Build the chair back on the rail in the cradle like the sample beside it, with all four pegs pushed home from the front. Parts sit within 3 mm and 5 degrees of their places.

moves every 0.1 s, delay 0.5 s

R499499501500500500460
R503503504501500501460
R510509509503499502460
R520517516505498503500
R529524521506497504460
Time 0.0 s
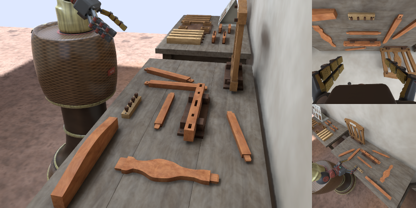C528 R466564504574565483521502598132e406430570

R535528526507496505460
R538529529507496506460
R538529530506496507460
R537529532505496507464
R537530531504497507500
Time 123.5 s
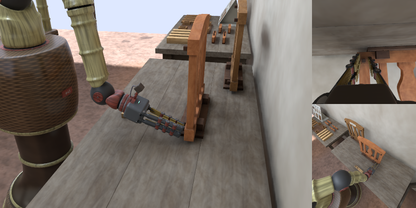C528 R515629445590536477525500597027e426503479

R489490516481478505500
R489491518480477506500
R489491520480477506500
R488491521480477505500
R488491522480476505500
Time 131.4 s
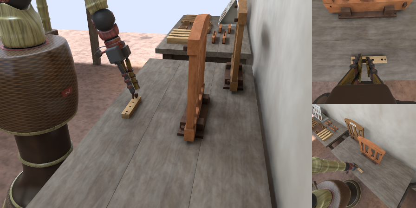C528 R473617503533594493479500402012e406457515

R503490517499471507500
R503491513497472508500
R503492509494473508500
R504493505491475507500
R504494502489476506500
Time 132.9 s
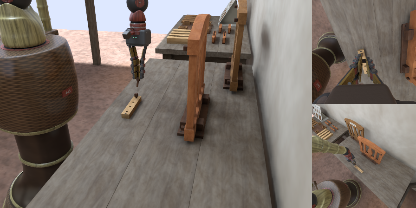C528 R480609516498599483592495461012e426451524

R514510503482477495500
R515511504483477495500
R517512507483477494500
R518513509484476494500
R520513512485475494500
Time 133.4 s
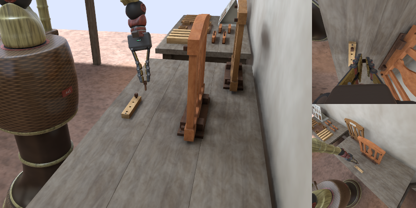C528 R486613513513588454599486502012e427460534

R522513513485475494500
R524513514486475493500
R526512515487474493500
R528510514488474494500
R528509511490476494500
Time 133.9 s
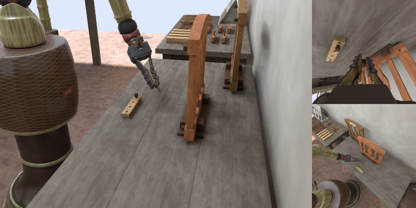C528 R498620517547565441584486552012e428479545

R525507507492479494500
R521505504494482495500
R516502501496487496500
R510500499498491497500
R506499498499495498500
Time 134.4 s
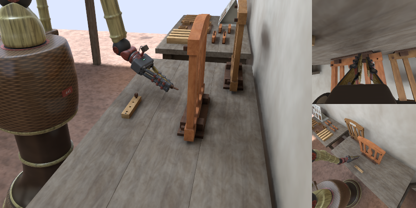C528 R511626525576547454554494584012e430493546

R504499498499497499500
R502499498499498499500
R501498498
R500498498500499500500
hold
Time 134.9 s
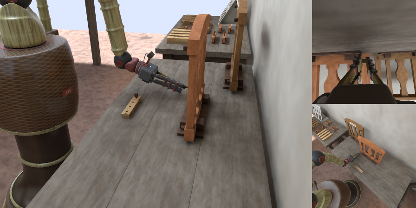C528 R523629528590536475527500596012e434503539

Re517499504
Re516499505
Re511500503
hold
hold
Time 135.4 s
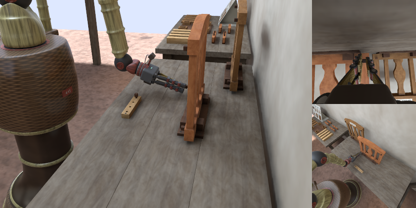C528 R525629527591534478523500597012e435504537

hold
R500498499
R503497498500500501500
R504497498
R503497498501500502500
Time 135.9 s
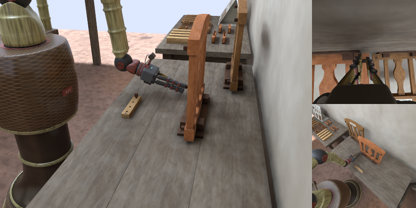C528 R525629527591534478523500597012e438503537

R503497498
R504496498501500501500
R504497498500500501500
R503497499
R502498499
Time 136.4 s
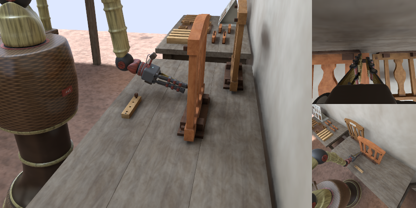C528 R526629527591535478523501597012e439503537

R502498499
R504498498
R505498498
R505498498
R506498498
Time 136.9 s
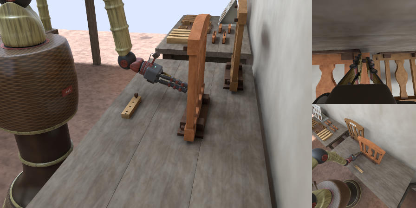C528 R528628526590538478523500597012e439501536

R507498497
R508498497
R508498497
R508498497
R509497497
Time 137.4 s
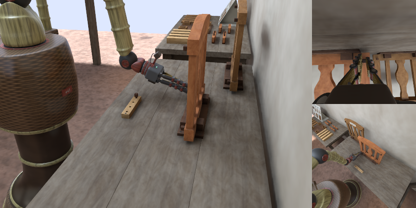C528 R530629526590538479523500597012e440501535

R509497497
R509497497
R508497497
R508497497
R508497497
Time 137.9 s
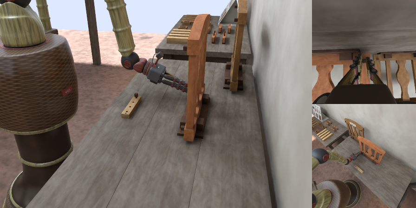C528 R532629525590538479523500597012e441502535

hold
hold
hold
R503498499
R499498500500500499515
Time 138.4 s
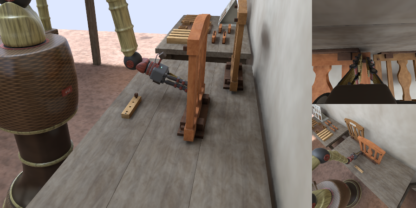C528 R535629525590538479523501597012e442502534

hold
R499498500500500500500
hold
hold
hold
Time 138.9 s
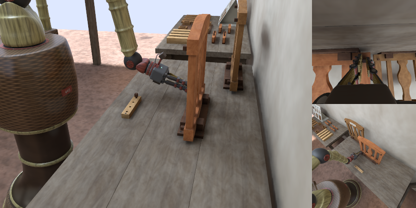C528 R535629525590538478523500597012e442503534

hold
R498498499
R497498499
R493496501501501500500
R489494502502502499500
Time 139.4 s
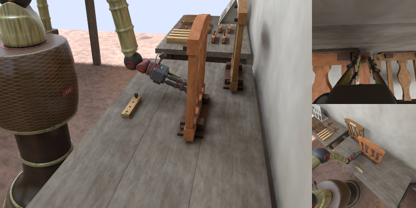C528 R535629525590538479523501597027e442503534

R483492503505505498500
R479490502509509497500
R477490501515514496500
R477491499519518495500
R477492498521519495500
R477492496522520495500
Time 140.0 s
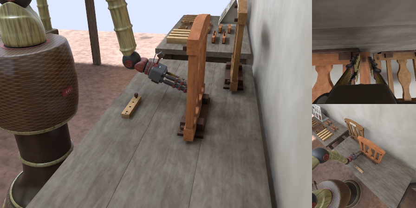C528 R532628525590538477525498597027e440500536

R477492494523521495500
R477492494523521495500
R476493493523521495500
R476493493522521495500
R477493492522521495500
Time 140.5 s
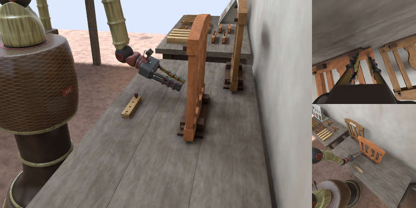C528 R521624525585540466547471583027e435495541

R477493492522521495500
R477493492522522495500
R477494492522522495500
R477495492522522495500
R478495492522522496500
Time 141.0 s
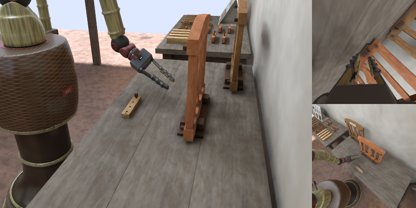C528 R508621522573550454568439541027e428486543

R479496492522522496500
R479497493521522496500
R480498493521522497500
R482498494521522497500
R482499495521523497500
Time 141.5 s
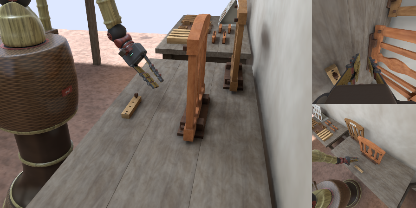C528 R496618518559564451567427485027e420476540

R483500495521523497500
R485501496521522498500
R486501496521522498500
R488501497520522498497
R490502498520521498500
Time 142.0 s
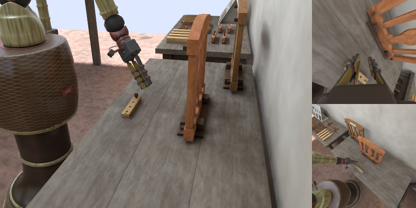C528 R486617514545579458545440434027e412468533

R492502499518519498500
R494501499516517498500
R495501499512513499500
R497500499508508500500
R498499499505505500500
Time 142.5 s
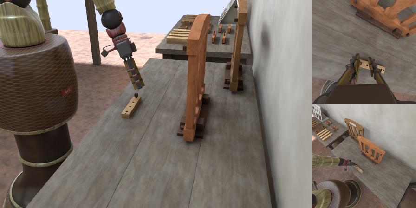C528 R478619513534591475507471405027e407463525

R498499500503503500500
R498499500502502500500
hold
hold
R499503500500500499500
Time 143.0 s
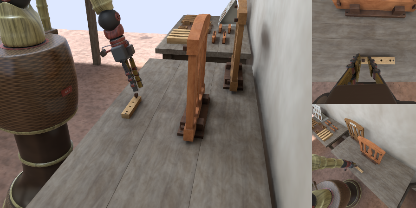C528 R476620512531595491480497402024e408460520

R499507500
R498510500500500499500
R499510500
R498509500500500499500
R498505500
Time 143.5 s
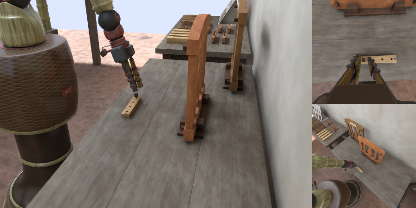C528 R476620512531595493476500403024e410460520

hold
hold
hold
R500498500500500500476
hold
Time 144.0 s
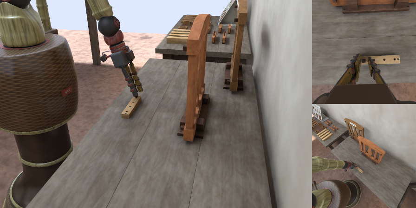C528 R476626513532594493476500403024e407466520

hold
R498499499
hold
hold
hold
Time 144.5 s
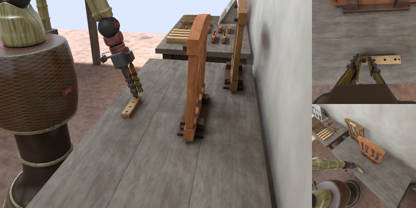C528 R476626513532594493476500403024e407467520

hold
hold
hold
hold
R499496500
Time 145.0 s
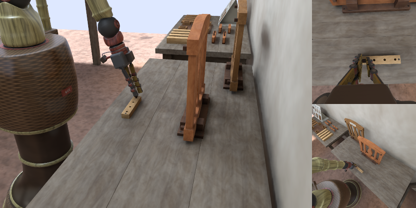C528 R475626513532594493476500403012e407467520

R499492500
R499488500
R498487500
R499486499
R499486499
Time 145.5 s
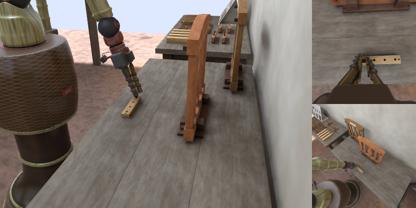C528 R475626513532594493476500403012e407467520

R499488499
R499492500
hold
R499498500
hold
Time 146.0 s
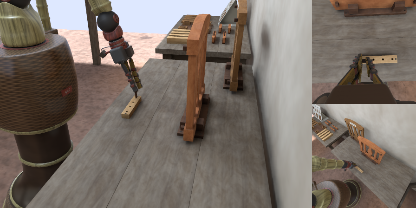C528 R476620513532594493476501403012e407462520

hold
R500495499496496499500
R501492499492491499500
R503487499487486499500
R505485498483483499500
R508482498481481499500
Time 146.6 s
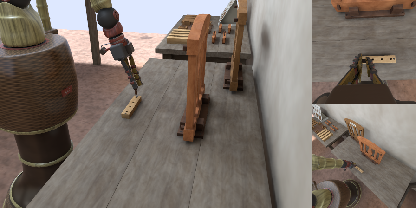C528 R476618513532594492476500403012e407459520

R509481499480480499500
R512479500480479499500
R514479501480479499500
R515479502480479500500
R515479503480479500500
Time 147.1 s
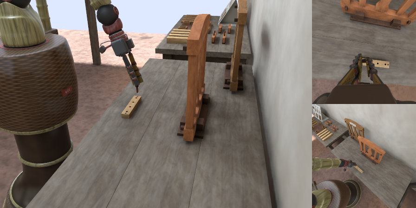C528 R477613512536592482495483402012e400459523

R516479505480479500500
R516479506480479501500
R516478508479479502500
R516478509479480502500
R516478509479481502500
